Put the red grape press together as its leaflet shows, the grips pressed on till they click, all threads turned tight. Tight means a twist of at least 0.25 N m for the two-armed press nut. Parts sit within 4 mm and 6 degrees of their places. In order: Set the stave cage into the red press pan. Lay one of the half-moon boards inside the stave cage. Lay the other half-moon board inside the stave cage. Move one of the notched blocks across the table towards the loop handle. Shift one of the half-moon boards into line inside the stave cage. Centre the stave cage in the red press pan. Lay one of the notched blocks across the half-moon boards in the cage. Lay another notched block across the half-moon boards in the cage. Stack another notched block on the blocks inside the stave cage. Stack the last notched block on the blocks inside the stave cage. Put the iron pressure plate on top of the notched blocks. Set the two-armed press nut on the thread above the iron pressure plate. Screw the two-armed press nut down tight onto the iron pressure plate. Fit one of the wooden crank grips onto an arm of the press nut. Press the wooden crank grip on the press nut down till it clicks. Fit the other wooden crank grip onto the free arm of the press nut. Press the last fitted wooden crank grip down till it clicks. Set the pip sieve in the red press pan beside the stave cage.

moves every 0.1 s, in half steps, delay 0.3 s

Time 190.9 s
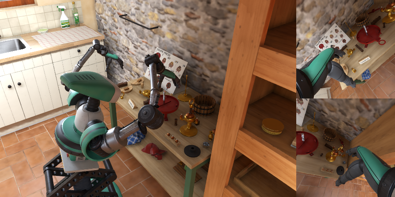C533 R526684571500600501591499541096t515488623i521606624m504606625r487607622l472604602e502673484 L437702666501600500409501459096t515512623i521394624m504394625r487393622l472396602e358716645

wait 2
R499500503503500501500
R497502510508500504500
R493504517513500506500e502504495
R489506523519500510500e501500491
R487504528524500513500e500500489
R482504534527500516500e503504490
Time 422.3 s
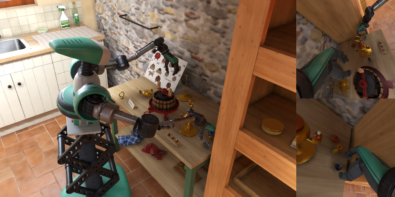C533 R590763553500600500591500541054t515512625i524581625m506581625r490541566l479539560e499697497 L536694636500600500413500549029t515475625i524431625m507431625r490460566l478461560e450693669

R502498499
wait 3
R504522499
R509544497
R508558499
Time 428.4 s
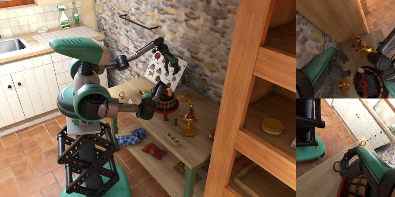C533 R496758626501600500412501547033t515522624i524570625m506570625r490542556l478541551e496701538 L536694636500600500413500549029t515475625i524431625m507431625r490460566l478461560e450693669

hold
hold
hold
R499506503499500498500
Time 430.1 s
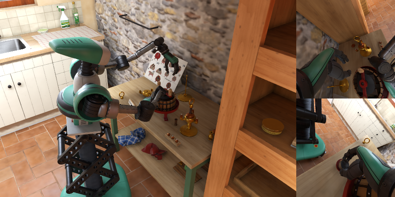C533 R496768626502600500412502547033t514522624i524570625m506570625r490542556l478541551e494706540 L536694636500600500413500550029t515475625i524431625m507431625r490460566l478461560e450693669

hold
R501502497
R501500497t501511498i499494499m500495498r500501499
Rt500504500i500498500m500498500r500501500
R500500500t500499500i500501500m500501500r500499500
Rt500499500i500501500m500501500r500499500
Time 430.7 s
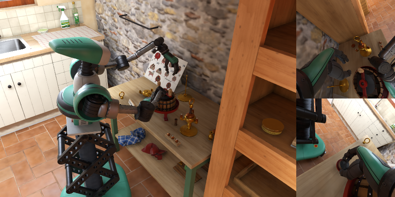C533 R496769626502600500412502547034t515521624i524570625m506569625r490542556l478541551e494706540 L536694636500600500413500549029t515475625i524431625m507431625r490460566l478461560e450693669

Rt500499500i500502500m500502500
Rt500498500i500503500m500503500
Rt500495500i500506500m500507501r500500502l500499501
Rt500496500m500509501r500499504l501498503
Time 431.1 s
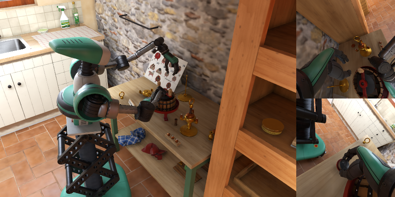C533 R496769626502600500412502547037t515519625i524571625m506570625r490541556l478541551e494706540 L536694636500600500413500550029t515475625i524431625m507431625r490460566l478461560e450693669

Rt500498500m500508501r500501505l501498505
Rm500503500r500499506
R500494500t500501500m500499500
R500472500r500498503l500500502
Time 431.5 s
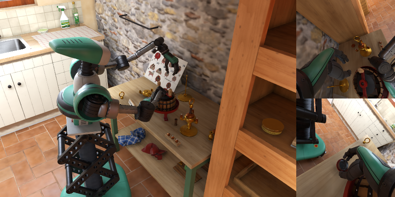C533 R496769626502600500412502547048t515515625i524577625m506578625r490541559l478540553e494706540 L536694636500600500413500550029t515475625i524431625m507431625r490460566l478461560e450693669

R499446496r500500502e517472488
R492428477r500500502l500500502
R482424455t500498500i499503500m500502500
R472436433t500492500i499508500m500508500l500500502
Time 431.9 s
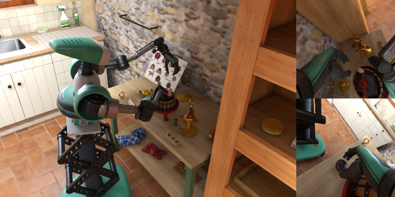C533 R496765626502600500412502547047t515516625i524578625m506578625r490540564l479539557e494705540 L536694636500600500413500550029t515475625i524431625m507431625r490460566l478461560e450693669

R467452418t500489500i500511500m500511500
R468466422498500501500e512484419
R475474441
R484486467
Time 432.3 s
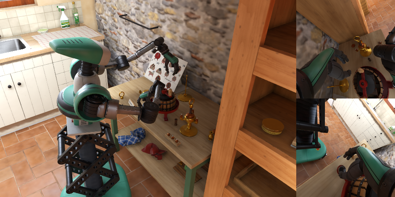C533 R491749613503600500412502547061t515509625i524585626m506585626r490540566l478539559e501699523 L536694636500600500413500550029t515475625i524431625m507431625r490460566l478461560e450693669

hold
hold
hold
hold
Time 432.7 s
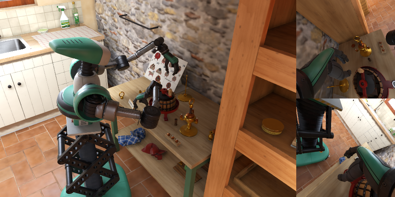C533 R487746605503600500412502547069t515505625i524589625m506589625r490540566l478539560e501697514 L536694636500600500413500550029t515475625i524431625m507431625r490460566l478461560e450693669

hold
hold
hold
hold
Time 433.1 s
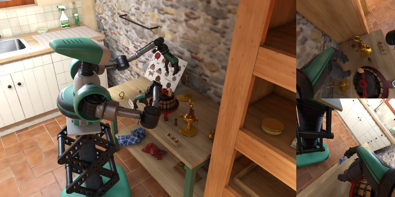C533 R487746605502600499412502547069t515505625i524589625m506589625r490540566l478539560e501697514 L536694636500600500413500550029t515475625i524431625m507431625r490460566l478461560e450693669

hold
hold
hold
hold
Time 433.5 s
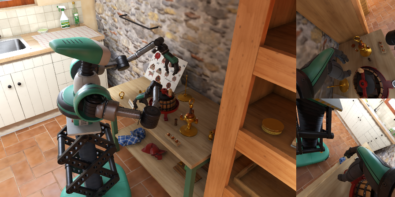C533 R487746605502600499412502547069t515505625i524589625m506589625r490540566l478539560e501697514 L536694636500600500413500550029t515475625i524431625m507431625r490460566l478461560e450693669

hold
hold
hold
hold
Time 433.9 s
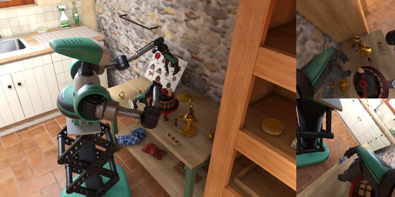C533 R487746605502600499412502547069t515505625i524589625m506589625r490540566l478539560e501697514 L536694636500600500413500550029t515475625i524431625m507431625r490460566l478461560e450693669

done
